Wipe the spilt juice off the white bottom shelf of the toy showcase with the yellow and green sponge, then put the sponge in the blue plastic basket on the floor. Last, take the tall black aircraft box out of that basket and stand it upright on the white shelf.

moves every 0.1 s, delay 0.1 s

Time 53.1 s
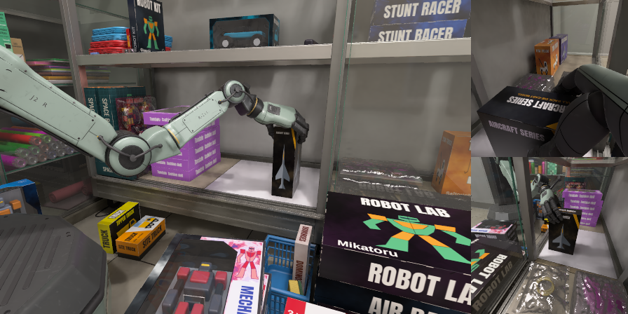C517 R545547476536576555592483463078t521506649i527604650m506602650r484600645e431544405

Rt499491500i500510500m500512500r500515500
Rt499493500i500508500m500509500r500511500
Rr500506500
Rt500499500
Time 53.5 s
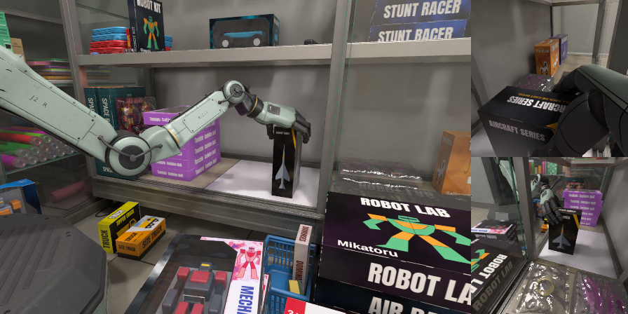C517 R545547477536576555592483463102t519495649i527616650m506616650r484616645e431544405

hold
R499499498t500501500
R495497489
R491495478t500498500i500502500m500503500r500503500
R487494469t500494500i500506500m500507500r500506500
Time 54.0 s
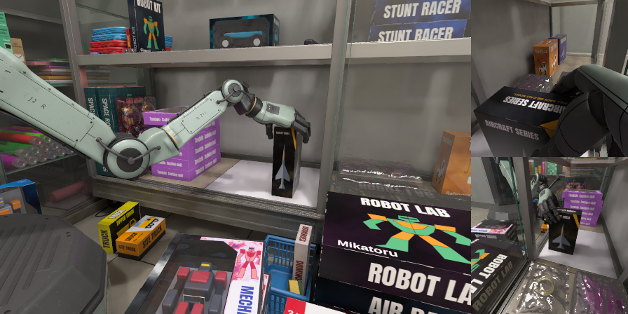C517 R543546473536576555592483463103t519495649i527617650m506617650r484618645e431545404

R485494462i500504500
R482495459i500502500
R479496458500500501500r500501500
R474498461499501503500
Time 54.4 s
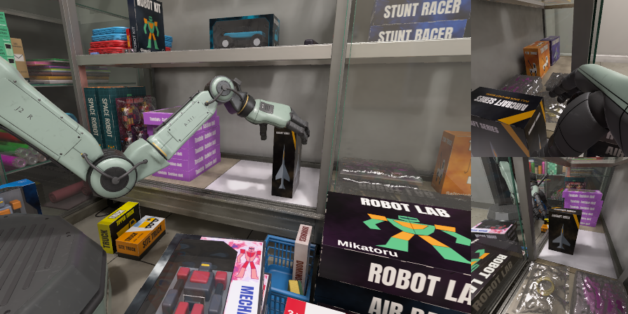C517 R536543456536575555591483463115t519489648i527623650m506623650r484623645e426553395

R470499465498501505500
R469500470497501506500
R471501475497500506500
R477501482497500505500
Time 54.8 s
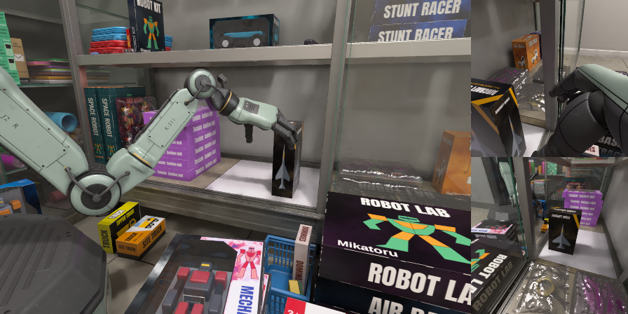C517 R523543441532579552592488462115t519489648i527623650m506623650r484624645e419560388

R484500487498500504500
R491500493
hold
hold
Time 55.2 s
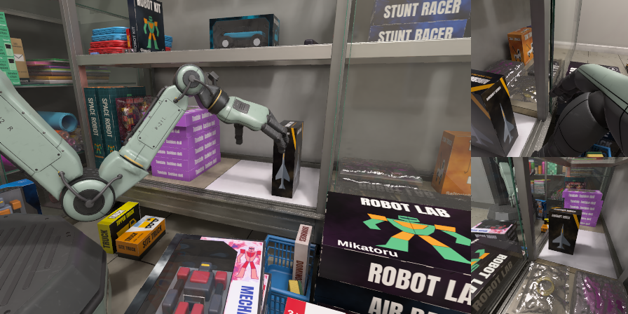C517 R516543437529581551592491462115t519489648i527623650m506623650r484624645e417562386

hold
hold
hold
hold
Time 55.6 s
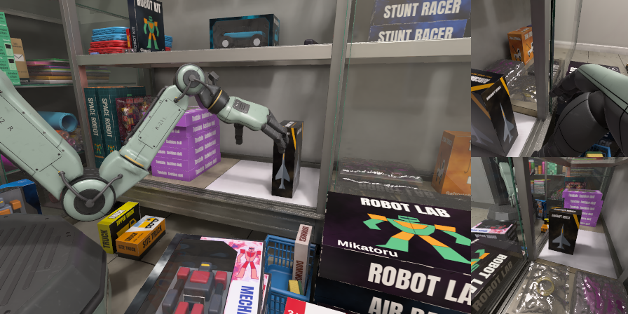C517 R516543437529581551592491462115t519489648i527623650m506623650r484624645e417562386

hold
hold
hold
hold
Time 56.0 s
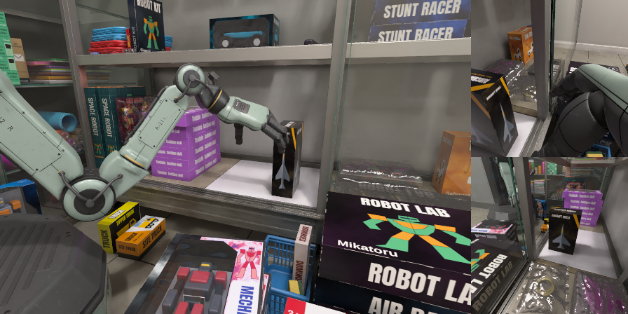C517 R516543437529581551592491462115t519489648i527623650m506623650r484624645e417562386

done
